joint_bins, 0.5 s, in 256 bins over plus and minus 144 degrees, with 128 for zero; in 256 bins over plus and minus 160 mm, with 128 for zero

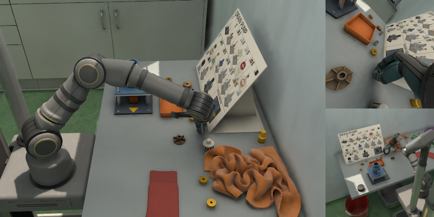R joints -25 38 -38 81 63 72 -99, 551 94 21, 0 0 -100, 34 94 0, 7, tips 13 30 103, 18 50 105, 3 50 105. Torso joints 374. Base. Camera 410 -754 809, 1 77 -63, 100 -3 -1

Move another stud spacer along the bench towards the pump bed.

120 116 125 137 121 131 125 0 128 128 128 128 128 128 128 128 128 127 128 128 128
